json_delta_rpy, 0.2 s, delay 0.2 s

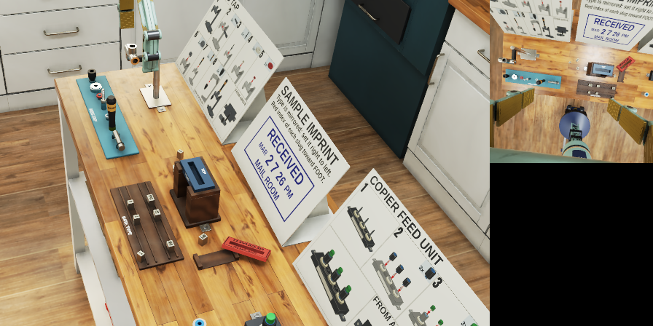R 780 161 374, 0 0 -100, 0 -100 0, 176. Camera 436 -1068 1160, 35 67 -65, 92 -38 10

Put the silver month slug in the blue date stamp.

{"arm": {"position": {"x": 4.3, "y": -1.0, "z": -9.1}, "rotation": {"roll": 0.0, "pitch": 0.0, "yaw": -1.0}, "grip": 0.77}}
